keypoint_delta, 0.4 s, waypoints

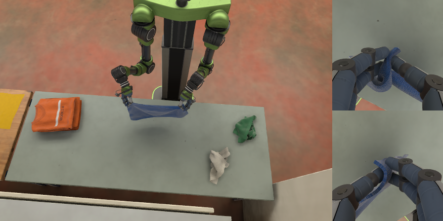R -245 1457 694, -3 91 -42, -71 27 65, 0, tips 0 -7 146, 12 5 148, -12 5 147. L 151 1458 663, -3 91 -42, -86 -24 -46, 0, tips 0 9 144, 12 -6 147, -12 -7 147. Base. Camera 2599, 1 91 40, 100 -2 0

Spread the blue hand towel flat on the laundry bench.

R499527500502500500502500500t500527484i500477487m500479488 L500528499t500475486i500522488m500522488 B500500500
